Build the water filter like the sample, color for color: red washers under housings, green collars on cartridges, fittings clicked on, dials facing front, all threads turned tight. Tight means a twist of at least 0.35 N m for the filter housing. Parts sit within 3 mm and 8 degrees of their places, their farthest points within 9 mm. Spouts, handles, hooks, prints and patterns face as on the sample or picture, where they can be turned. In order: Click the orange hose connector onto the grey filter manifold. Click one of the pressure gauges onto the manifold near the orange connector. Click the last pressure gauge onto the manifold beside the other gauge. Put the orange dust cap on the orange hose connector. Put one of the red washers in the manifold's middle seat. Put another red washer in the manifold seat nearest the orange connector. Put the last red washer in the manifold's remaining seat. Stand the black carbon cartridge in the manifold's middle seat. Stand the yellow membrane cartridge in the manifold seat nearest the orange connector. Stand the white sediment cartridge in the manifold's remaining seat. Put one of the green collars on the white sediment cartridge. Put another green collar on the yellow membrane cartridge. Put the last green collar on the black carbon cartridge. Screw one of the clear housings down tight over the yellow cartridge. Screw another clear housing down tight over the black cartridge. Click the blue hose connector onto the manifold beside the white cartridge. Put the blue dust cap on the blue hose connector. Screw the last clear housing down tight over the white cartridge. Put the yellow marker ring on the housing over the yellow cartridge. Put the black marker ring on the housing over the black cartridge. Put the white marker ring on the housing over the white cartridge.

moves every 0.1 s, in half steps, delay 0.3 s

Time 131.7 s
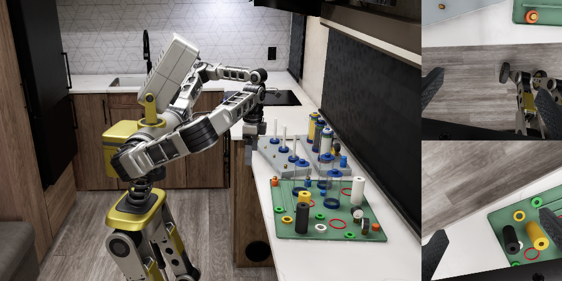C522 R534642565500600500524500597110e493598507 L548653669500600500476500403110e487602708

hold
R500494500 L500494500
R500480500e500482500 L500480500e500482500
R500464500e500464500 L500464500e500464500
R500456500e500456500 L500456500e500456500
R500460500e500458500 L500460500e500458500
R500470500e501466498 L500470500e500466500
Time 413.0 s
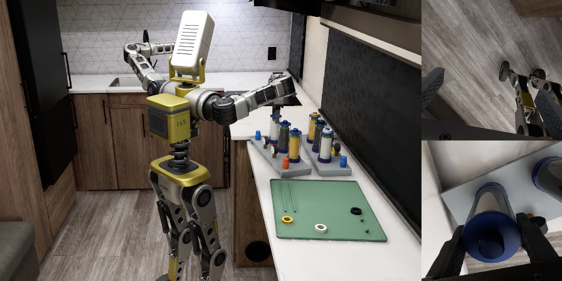C522 R579674744500600500488500401058e575609673 L464642799500600500569500427110e399591769

R504500499500612500500
R502500499500604500500
R502500499498566499500
R502500499498526499500
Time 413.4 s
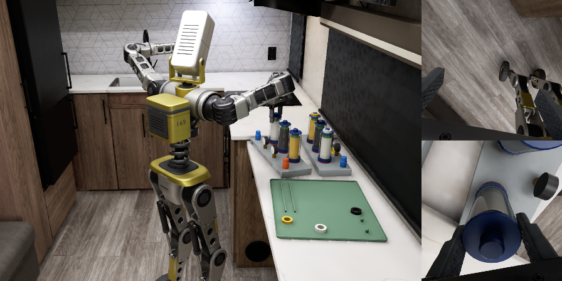C522 R579674744499600500419500441058e575608673 L464642799500600500568500427110e399591769

hold
hold
R502500499500492500511
R502500499500478500500
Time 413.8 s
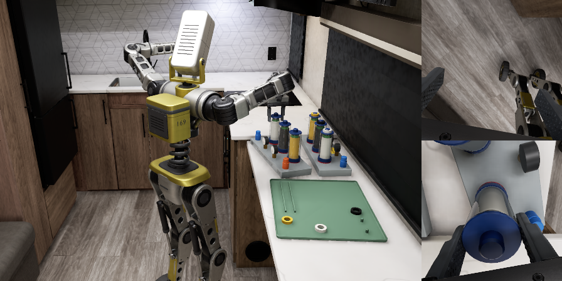C522 R579674744500600500402500478058e574607674 L464642799500600500568500427110e399591769

R502498501500442500500
R500500500500408500500
R498500499500392500500
R500500500500390500500
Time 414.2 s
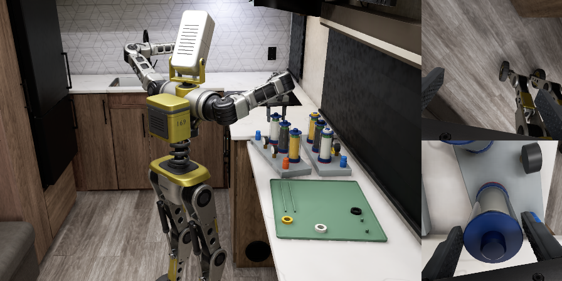C522 R580674744500600500406500467069e575607673 L464642799500600500568500427110e399591769

R500500500500388500500
R500502500500388500500
R500500500500388500500e500500500
R500500500500388500500
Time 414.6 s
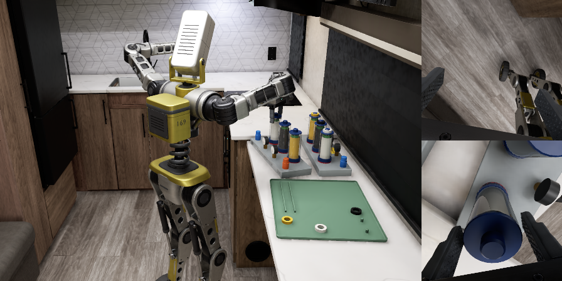C522 R580674744500600500457500410069e575610673 L464642799500600500568500427110e399591769

R499500502500388500500
R500500500500390500500
R500500500500390500500
R500500500500388500500
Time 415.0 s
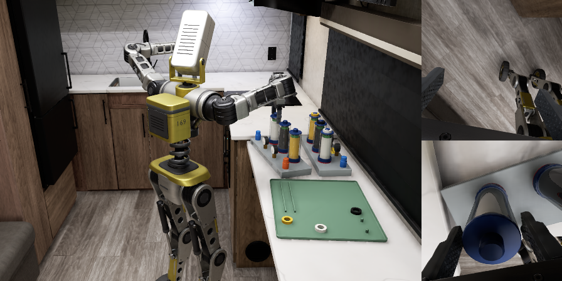C522 R580674744500600500538500407069e576611673 L464642799500600500568500427110e399591769

R500500500500388500500
R500500500500388500500
R498500499500388500500
R500500500500388500500
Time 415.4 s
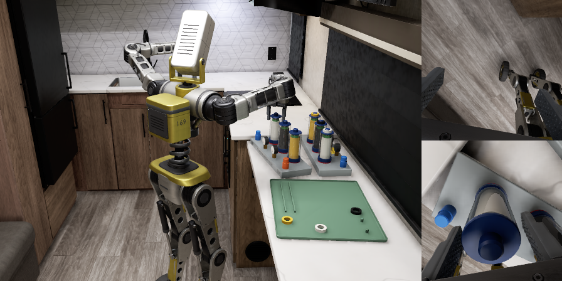C522 R580674744500600500594500465069e576613673 L464642799500600500568500427110e399591769

R500500500500388500500
R500500500500390500500
R500500500500390500500
R500500500500388500500
